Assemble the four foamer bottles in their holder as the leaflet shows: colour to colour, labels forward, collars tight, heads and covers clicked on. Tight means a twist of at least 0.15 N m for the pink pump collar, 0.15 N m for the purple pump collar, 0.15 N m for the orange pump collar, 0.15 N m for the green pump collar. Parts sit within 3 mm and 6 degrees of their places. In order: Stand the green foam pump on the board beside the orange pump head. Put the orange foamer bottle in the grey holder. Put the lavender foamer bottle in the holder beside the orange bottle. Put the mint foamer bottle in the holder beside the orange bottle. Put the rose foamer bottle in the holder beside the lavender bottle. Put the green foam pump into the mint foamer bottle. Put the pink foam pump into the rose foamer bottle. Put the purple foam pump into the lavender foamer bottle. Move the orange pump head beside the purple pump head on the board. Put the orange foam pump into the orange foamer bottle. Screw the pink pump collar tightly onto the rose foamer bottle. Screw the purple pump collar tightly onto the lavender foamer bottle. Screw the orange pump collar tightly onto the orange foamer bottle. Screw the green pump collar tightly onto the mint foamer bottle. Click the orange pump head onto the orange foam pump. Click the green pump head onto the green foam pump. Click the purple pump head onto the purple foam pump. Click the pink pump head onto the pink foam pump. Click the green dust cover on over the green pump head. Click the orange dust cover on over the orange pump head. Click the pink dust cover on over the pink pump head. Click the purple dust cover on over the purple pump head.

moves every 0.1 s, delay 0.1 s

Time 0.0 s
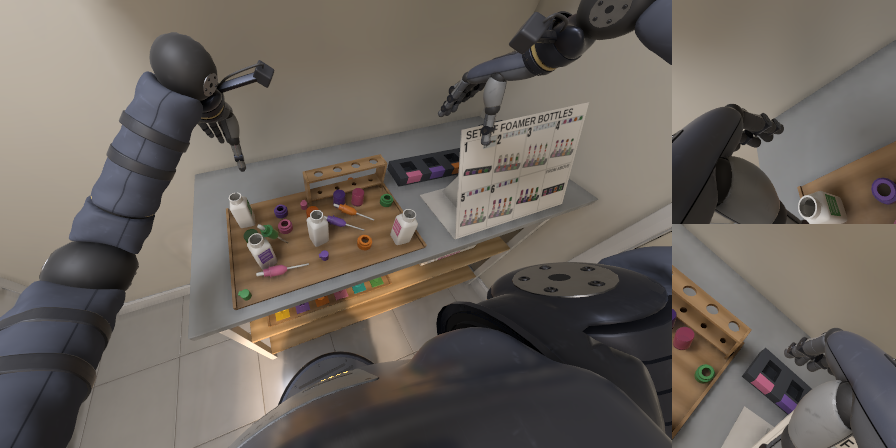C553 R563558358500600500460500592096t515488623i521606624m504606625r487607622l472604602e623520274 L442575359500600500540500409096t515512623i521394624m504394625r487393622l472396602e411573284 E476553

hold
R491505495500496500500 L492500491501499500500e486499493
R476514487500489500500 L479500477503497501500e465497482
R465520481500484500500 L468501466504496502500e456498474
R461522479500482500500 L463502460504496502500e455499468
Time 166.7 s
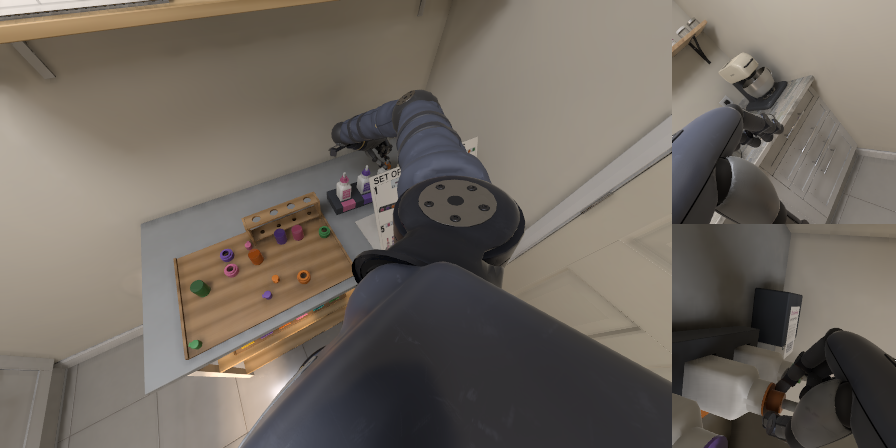C555 R546639419568563462546503588012t515526625i516562626m506544569r490542561l478540556e539561361 L359577203467594510590534474096t515512623i521394624m504394625r487393622l472396602e426529116 E446555

Rt500495500i499514499m500499503l501499503
Ri500510499m500499503
Ri500501500m500500502r500500502l501499502
Ri500497500m500501503
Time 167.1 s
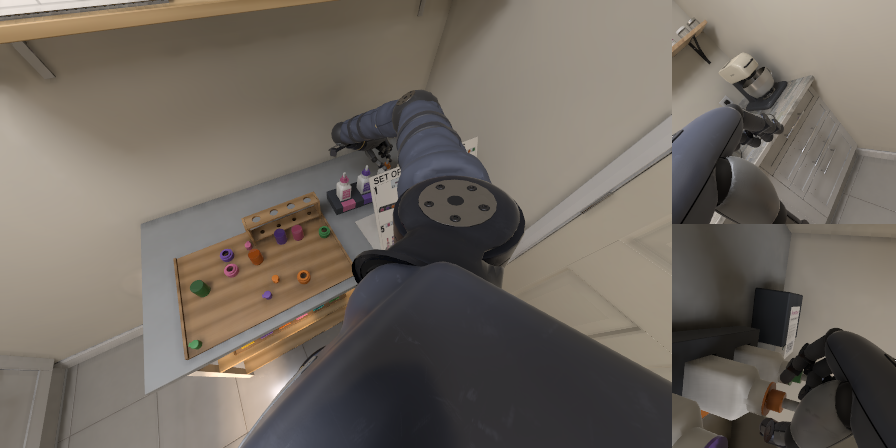C555 R546640419568563462546503588024t515521625i515576625m506543571r490541563l479539558e539561360 L359577203467594510590534474096t515512623i521394624m504394625r487393622l472396602e426529116 E446555

Rt500501500l500500501
Ri500498500r500499501
hold
R500498500r500499501
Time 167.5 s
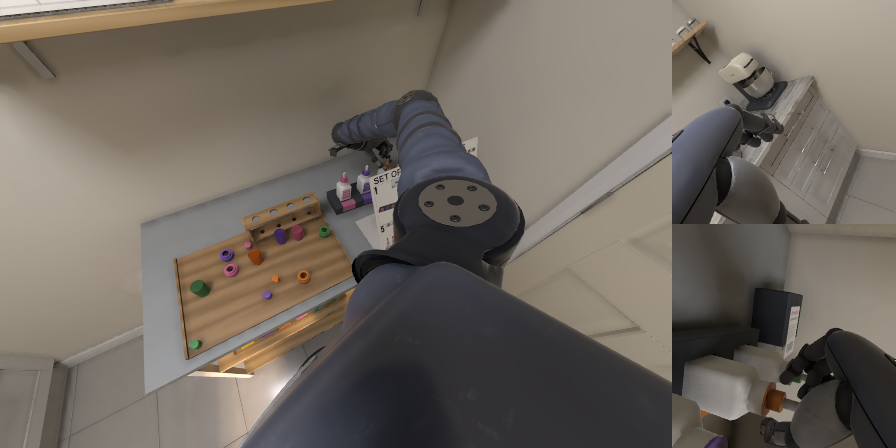C555 R546640419568563462546503588022t515521625i515573625m506544574r490541565l479539559e539561360 L359577203467594510590534474096t515512623i521394624m504394625r487393622l472396602e426529116 E446555

R500488500
R500477500
R501473500
R501474499
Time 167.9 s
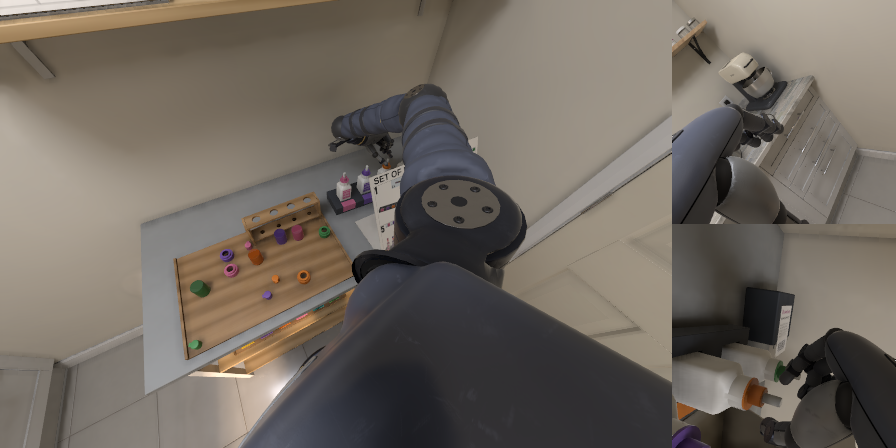C555 R546633419568563462546503588022t515521625i515573625m506544574r490540566l478539559e542558360 L359577203467594510590534474096t515512623i521394624m504394625r487393622l472396602e426529116 E446555

R500484499
hold
R500500501
hold
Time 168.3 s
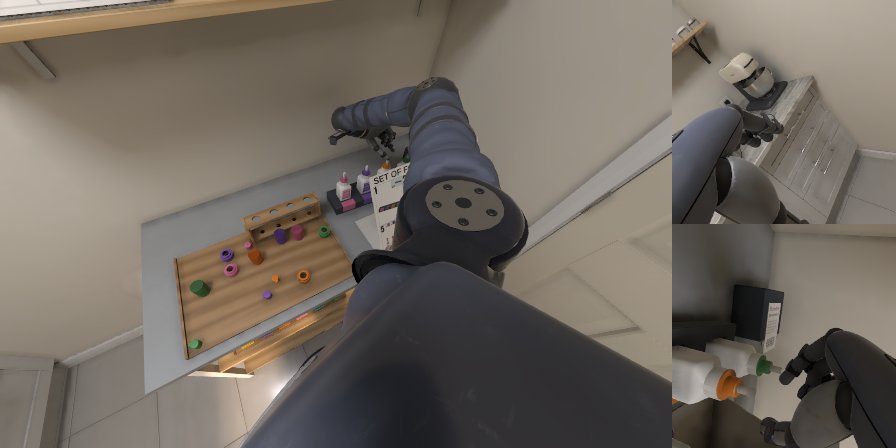C555 R546627419568563462546503588022t515521625i515573625m506544574r490540566l478539559e545555360 L359577203467594510590534474096t515512623i521394624m504394625r487393622l472396602e426529116 E446555

hold
Rt500496500i501504501m500500504
Rt500486501i502512502m499505523
Rt500475500i505524501m497528544
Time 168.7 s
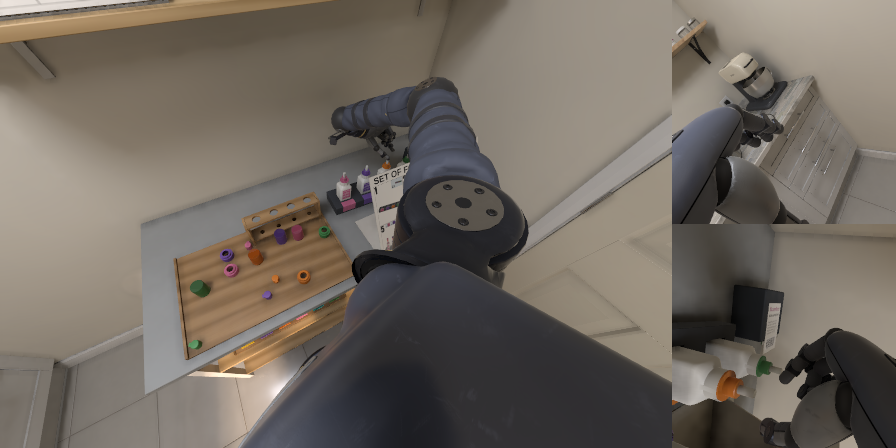C555 R546627419568563462546503588025t515520625i515575626m506543577r490540566l478539559e545555360 L359577203467594510590534474096t515512623i521394624m504394625r487393622l472396602e426529116 E446555

Rt500473498i507527498m498552544
Rt500479497i506519497m498550526
Ri504509498m503536507
Ri502503499m503518500
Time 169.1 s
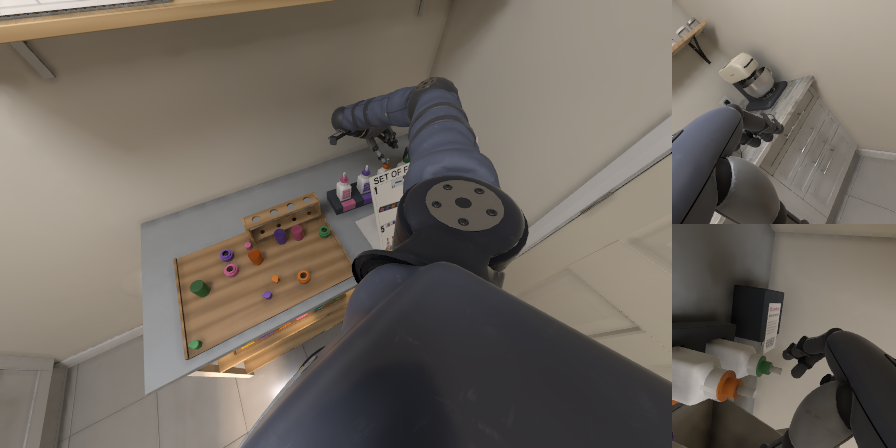C555 R546627419568563462546503588096t515489623i523605624m504598625r490540566l478539559e545555360 L359577203467594510590534474096t515512623i521394624m504394625r487393622l472396602e426529116 E446555

hold
hold
hold
hold
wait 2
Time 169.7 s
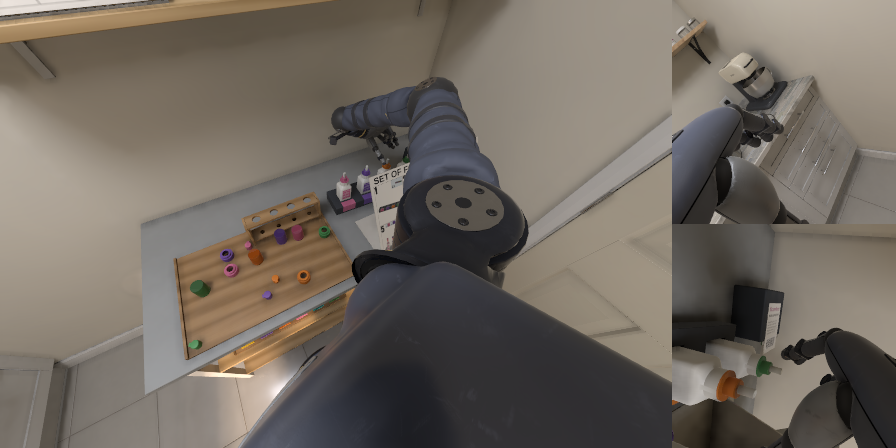C555 R546627419568563462546503588096t515488623i523602625m506606625r490540566l478539559e545555360 L359577203467594510590534474096t515512623i521394624m504394625r487393622l472396602e426529116 E446555

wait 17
R493485494501496501500t500513502i500495500m500492500
R485472488501490502500t500516501i500490500m500487500
R475475479502483504500t500513501m500487500
R466486471502477506500t500504500m500495500
